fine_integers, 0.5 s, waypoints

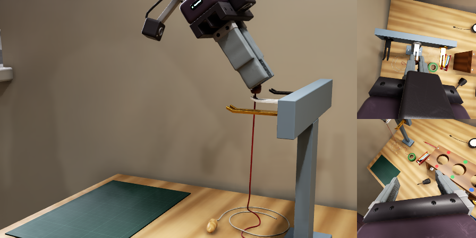R 293 -175 1072, 58 35 -73, 41 -91 -11, 94. L 556 89 1032, 51 -26 -82, -46 -89 0, 12. Base. Camera 473 -495 1085, -3 98 -19, 100 3 -1
29289,-17491,107186,-26601,-5148,-9999,9400,55564,8944,103151,27887,-6821,8821,1213,0,0,0

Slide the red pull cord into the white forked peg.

29273,-17439,107197,-26588,-5155,-10032,9400,57081,8214,102422,27831,-6772,8921,35,1,-10,-6
